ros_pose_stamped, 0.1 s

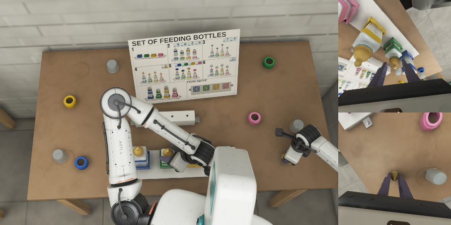R 477 -208 16, 1 0 -100, 97 -23 1, 25. L 307 223 133, 11 49 -86, -97 23 0, 54. Base. Camera -46 70 1446, 35 14 -93, 34 -94 -1
right_pose: {position: {x: 0.4770, y: -0.2084, z: 0.0164}, orientation: {x: 0.785, y: 0.620, z: 0.002, w: 0.004}}
right_gripper: {position: 0.0253}
left_pose: {position: {x: 0.3075, y: 0.2233, z: 0.1334}, orientation: {x: -0.597, y: 0.759, z: 0.163, w: 0.204}}
left_gripper: {position: 0.0540}
base: {forward: 0.0000, left: 0.0000, turn_left: 0.000}

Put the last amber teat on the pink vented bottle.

right_pose: {position: {x: 0.4768, y: -0.2079, z: 0.0219}, orientation: {x: 0.785, y: 0.620, z: 0.002, w: 0.004}}
right_gripper: {position: 0.0181}
left_pose: {position: {x: 0.3075, y: 0.2233, z: 0.1434}, orientation: {x: -0.597, y: 0.759, z: 0.163, w: 0.203}}
